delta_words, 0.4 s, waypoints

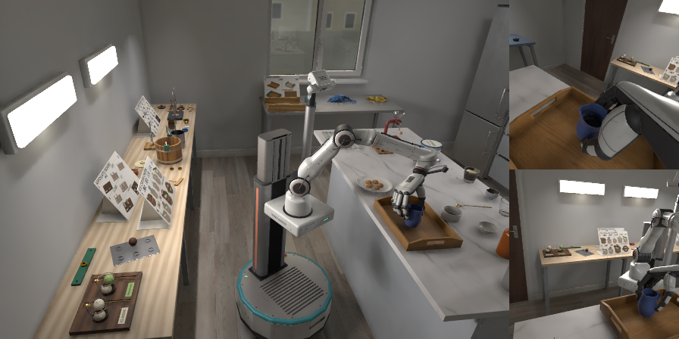R 775 965 1376, 14 91 -38, -93 -1 -37, 63, tips 22 25 177, 30 109 178, 6 110 178, -18 103 173, -39 117 155. Base. Camera 1242, 1 47 88, 100 -1 0

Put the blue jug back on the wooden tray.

R down 11 tipaway 0 close 15t502524495i500487498m500490498r500501500l500500500 B500500500
